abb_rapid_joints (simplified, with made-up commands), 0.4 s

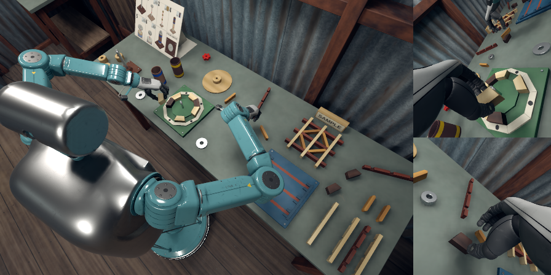R joints 61 47 -67 103 32 -82 76, 538 -272 92, 1 0 -100, 92 -39 1, 41, tips 16 19 125, 22 74 125, 4 75 126. L joints 107 54 -119 119 67 -26 26, 457 142 151, 10 -11 -99, -62 77 -15, 23, tips 15 -26 124, 20 -63 126, 4 -64 125. Torso joints 362. Base. Camera 38 -444 967, 35 31 -88, 48 -87 -12
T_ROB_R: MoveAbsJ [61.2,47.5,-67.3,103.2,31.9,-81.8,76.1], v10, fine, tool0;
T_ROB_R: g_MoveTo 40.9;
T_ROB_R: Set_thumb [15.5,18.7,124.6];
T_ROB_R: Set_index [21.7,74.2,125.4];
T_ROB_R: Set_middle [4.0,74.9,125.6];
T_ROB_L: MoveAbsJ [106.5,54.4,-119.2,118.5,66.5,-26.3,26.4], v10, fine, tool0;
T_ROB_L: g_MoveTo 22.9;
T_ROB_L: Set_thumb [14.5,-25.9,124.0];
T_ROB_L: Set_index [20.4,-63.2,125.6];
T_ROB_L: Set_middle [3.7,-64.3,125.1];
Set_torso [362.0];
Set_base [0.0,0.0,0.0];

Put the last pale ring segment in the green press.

T_ROB_R: MoveAbsJ [61.2,47.4,-67.3,103.0,32.0,-81.7,75.9], v20, fine, tool0;
T_ROB_R: Set_thumb [15.6,18.3,124.6];
T_ROB_R: Set_index [21.6,73.5,125.4];
T_ROB_R: Set_middle [4.0,74.7,125.5];
T_ROB_L: MoveAbsJ [106.6,54.2,-119.3,118.3,66.9,-26.3,26.2], v20, fine, tool0;
T_ROB_L: g_MoveTo 8.2;
T_ROB_L: Set_thumb [16.1,-43.9,119.1];
T_ROB_L: Set_index [20.0,-50.2,121.6];
T_ROB_L: Set_middle [3.9,-59.3,123.4];
Set_base [2.9,-0.9,0.0];
